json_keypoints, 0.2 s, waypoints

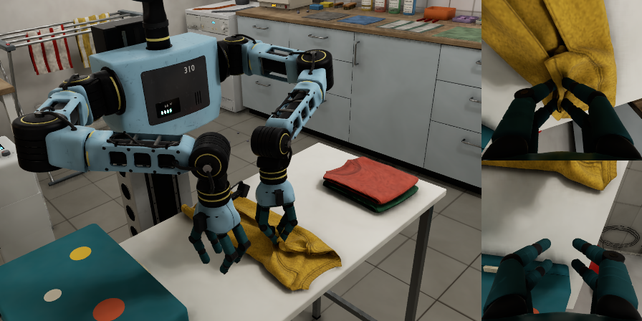R 524 -202 121, 0 0 -100, 98 18 0, 30, tips 19 -23 131, 19 23 131, -19 23 131, -19 -23 131. L 488 -14 56, 12 -7 -99, 49 87 0, 0, tips 19 6 132, 19 -8 132, -19 -10 132, -19 5 132. Base. Camera 1087 -589 688, -69 56 -47, 65 76 -6
{"right": {"points": [524.4, -202.1, 240.7, 499.1, -206.7, 120.8, 548.7, -197.7, 120.6], "thumb": [18.5, -23.3, 131.0], "index": [18.6, 23.3, 130.8], "middle": [-18.6, 23.2, 131.2], "ring": [-18.6, -23.1, 131.1]}, "left": {"points": [473.5, -5.7, 174.6, 492.7, -5.1, 55.7, 482.9, -22.6, 55.7], "thumb": [19.0, 6.3, 131.8], "index": [18.6, -8.4, 132.5], "middle": [-18.6, -10.0, 132.5], "ring": [-18.6, 5.1, 132.1]}, "base": [0.0, 0.0, 0.000]}

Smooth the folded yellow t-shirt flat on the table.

{"right": {"points": [524.4, -202.3, 240.6, 499.0, -206.9, 120.8, 548.8, -197.9, 120.5], "thumb": [18.5, -23.6, 130.9], "index": [18.6, 23.4, 130.7], "middle": [-18.6, 23.5, 131.0], "ring": [-18.6, -23.2, 131.1]}, "left": {"points": [474.1, -6.6, 171.6, 492.6, -5.7, 52.6, 482.8, -23.2, 52.6], "thumb": [18.0, -28.2, 106.2], "index": [18.6, 38.8, 88.8], "middle": [-18.6, 36.3, 90.9], "ring": [-18.6, -39.3, 89.6]}, "base": [-0.1, 0.1, 0.000]}
